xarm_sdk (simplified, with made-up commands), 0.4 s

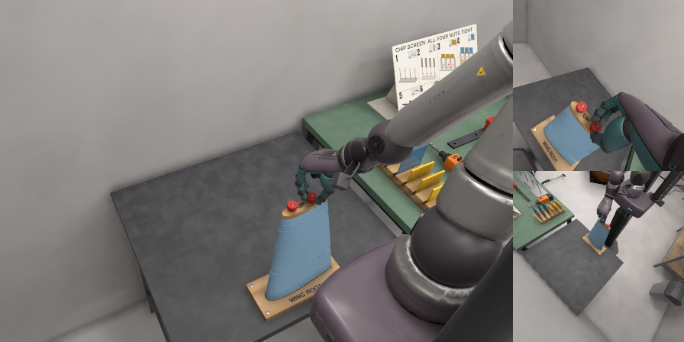R 354 12 368, -1 1 -100, 93 37 0, 13, tips 13 32 124, 24 59 125, 6 59 125, -10 43 56, -22 42 51. Base. Camera -103 432 1041, 60 -37 -71, -48 -88 4
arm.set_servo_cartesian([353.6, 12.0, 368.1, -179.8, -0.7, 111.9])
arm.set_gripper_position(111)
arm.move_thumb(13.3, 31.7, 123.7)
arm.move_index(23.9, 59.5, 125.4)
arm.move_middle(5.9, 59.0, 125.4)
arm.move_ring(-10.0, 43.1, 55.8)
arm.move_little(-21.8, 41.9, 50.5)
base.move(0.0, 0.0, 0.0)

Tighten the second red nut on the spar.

arm.set_servo_cartesian([353.8, 12.4, 368.8, -179.8, 0.1, 118.5])
arm.set_gripper_position(134)
arm.move_thumb(13.2, 29.2, 124.1)
arm.move_index(24.2, 62.4, 125.4)
arm.move_middle(6.1, 61.2, 125.3)
arm.move_ring(-10.3, 42.5, 56.1)
arm.move_little(-21.4, 41.9, 50.5)
base.move(0.0, 0.1, 0.0)
